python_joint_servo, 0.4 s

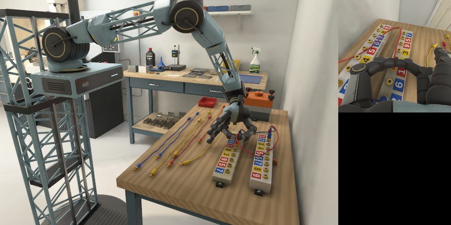R joints -4 72 34 85 93 -96 68, 753 86 943, 14 -87 -47, -99 -16 0, 0, tips 0 -11 157, 30 107 170, 0 6 159, -30 107 170. Torso joints 651. Base. Camera 775 -761 1350, -32 88 -35, 94 34 0
arm.servo_j([-0.071, 1.265, 0.597, 1.490, 1.628, -1.677, 1.180])
arm.gripper.move(0.000)
arm.move_thumb(0.000, -0.011, 0.157)
arm.move_index(0.030, 0.107, 0.170)
arm.move_middle(0.000, 0.006, 0.159)
arm.move_ring(-0.030, 0.107, 0.170)
torso.move(0.651)
base.move(0.000, 0.000, 0.000)

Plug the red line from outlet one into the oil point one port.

arm.servo_j([-0.078, 1.265, 0.593, 1.490, 1.635, -1.680, 1.173])
arm.move_thumb(0.000, -0.008, 0.153)
arm.move_index(0.030, 0.111, 0.168)
arm.move_middle(0.000, -0.002, 0.152)
arm.move_ring(-0.030, 0.111, 0.168)
torso.move(0.649)
base.move(0.000, 0.000, 0.001)
